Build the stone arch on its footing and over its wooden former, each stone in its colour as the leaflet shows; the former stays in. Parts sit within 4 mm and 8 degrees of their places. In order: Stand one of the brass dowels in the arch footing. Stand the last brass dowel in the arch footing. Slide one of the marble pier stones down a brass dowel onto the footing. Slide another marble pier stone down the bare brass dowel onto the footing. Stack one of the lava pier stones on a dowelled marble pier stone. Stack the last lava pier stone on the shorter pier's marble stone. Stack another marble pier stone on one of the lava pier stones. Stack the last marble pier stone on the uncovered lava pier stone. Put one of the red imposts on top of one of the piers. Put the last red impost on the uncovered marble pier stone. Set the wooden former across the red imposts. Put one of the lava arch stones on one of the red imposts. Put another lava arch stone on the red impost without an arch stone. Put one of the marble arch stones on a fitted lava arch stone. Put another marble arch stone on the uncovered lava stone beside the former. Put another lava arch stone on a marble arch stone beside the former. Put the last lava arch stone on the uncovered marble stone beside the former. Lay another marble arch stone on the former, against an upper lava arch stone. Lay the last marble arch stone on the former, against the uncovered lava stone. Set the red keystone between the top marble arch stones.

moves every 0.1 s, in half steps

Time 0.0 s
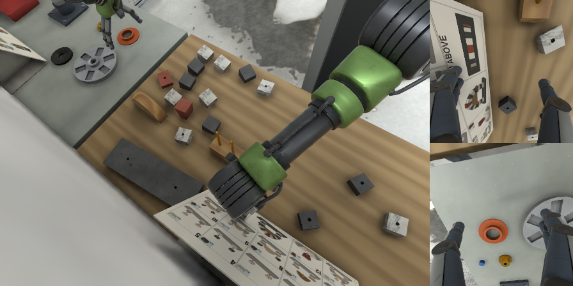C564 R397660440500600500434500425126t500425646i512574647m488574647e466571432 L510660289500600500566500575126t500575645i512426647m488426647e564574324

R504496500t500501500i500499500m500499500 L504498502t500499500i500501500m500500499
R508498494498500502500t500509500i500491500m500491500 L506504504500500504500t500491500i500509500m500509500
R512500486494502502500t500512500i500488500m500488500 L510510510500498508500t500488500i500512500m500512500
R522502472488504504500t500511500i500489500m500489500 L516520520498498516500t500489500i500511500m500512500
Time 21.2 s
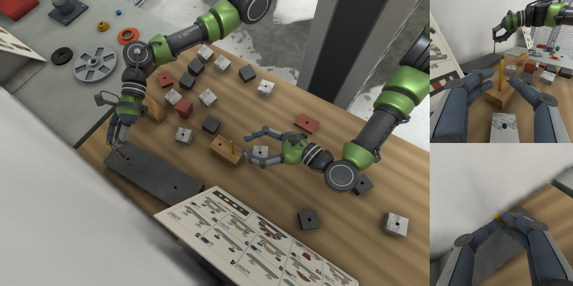C564 R413650322443562446455532583000t500491645i512509647m488506645e510622414 L505660319401509514514500599025t500522646i512479647m488479647e610623355

hold
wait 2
R502502500500500498500
R502504500500500494500
R502506498500500492500
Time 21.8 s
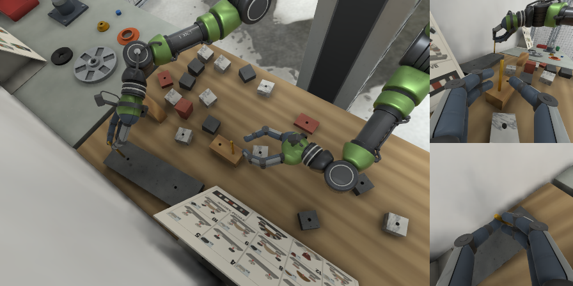C564 R413650322444563446456533583000t500491645i512509647m488506645e510622414 L505660319401509514514500599025t500522646i512479647m488479647e610623355

R502508500500500492500
R502508498500500492500
R502506500500500492500
hold
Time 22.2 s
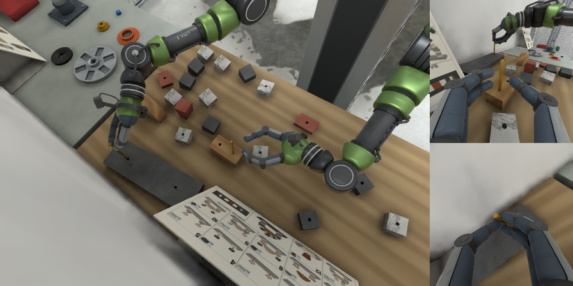C564 R414652322447565446457535583000t500491645i512509647m488506645e509622413 L505660319401509514514500599025t500522646i512479647m488479647e610623355

R502500500
hold
hold
hold
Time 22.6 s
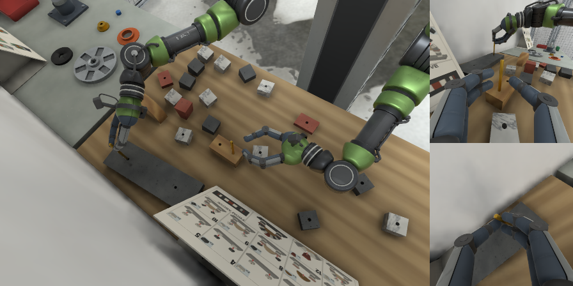C564 R414652322448566446458536583000t500491645i512509647m488506645e508621413 L505660319401509514514500599025t500522646i512479647m488479647e610623355

hold
hold
R500500502
R500502502
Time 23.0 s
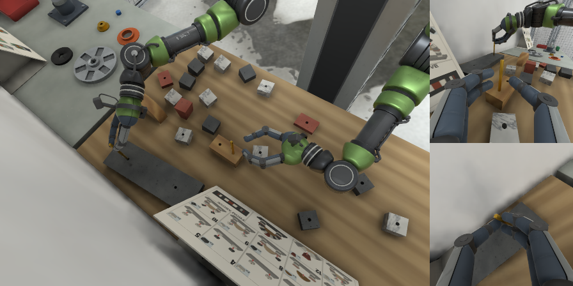C564 R414652322448566446458535583000t500491645i512509647m488506645e508621413 L505660319401509514514500599025t500522646i512479647m488479647e610623355

hold
R502502502
R502502502
R502504502t500503499i500496499
